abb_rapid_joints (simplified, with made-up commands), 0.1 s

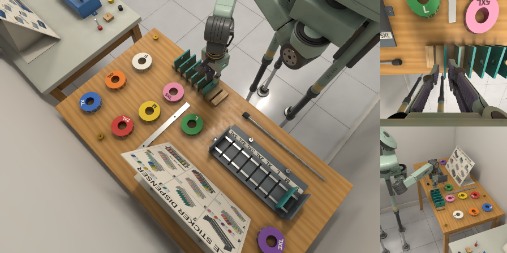R joints 104 111 -66 127 -59 95 32, 505 -181 126, 0 1 -100, -5 -100 -1, 20. Torso joints 582. Base. Camera 896 109 904, -22 -26 -94, -70 72 -3
MoveAbsJ [103.7,110.7,-66.0,126.8,-58.7,95.1,31.9], v10, fine, tool0;
g_MoveTo 20.0;
Set_torso [581.7];
Set_base [0.0,0.0,0.0];

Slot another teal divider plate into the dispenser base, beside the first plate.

MoveAbsJ [103.7,110.3,-67.1,127.6,-59.8,94.5,32.1], v80, fine, tool0;
